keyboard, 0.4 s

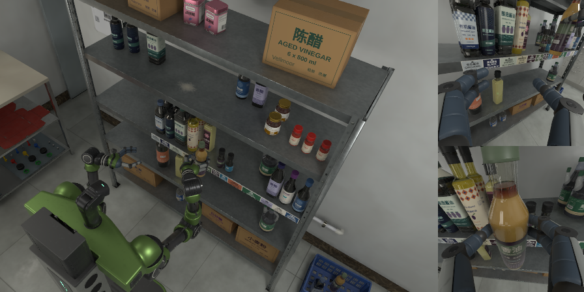R 12 1333 1114, 43 26 86, 89 1 -45, 52, tips 0 -37 145, 12 33 147, -12 32 146. L -338 1465 1213, 91 8 41, 41 1 -91, 74, tips 0 46 146, 12 -45 147, -12 -45 147. Base. Camera 2442, 6 74 67, 100 -8 0

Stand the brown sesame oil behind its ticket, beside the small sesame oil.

R> d27 w53 e4 x15
